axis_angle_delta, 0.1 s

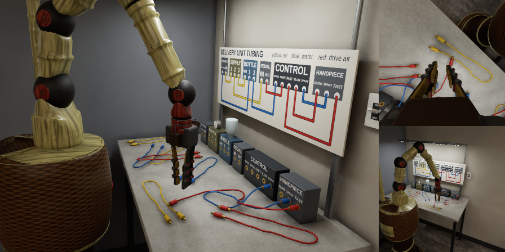R 401 -248 105, 1 -1 -100, -65 76 -1, 24. Base. Camera 128 -1084 516, 32 91 -26, 94 -33 2

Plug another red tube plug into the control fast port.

position: -3.1 2.1 -0.7; rotation: 0.02 0.05 -1.00 10.5
base: 0.0 0.0 0.0
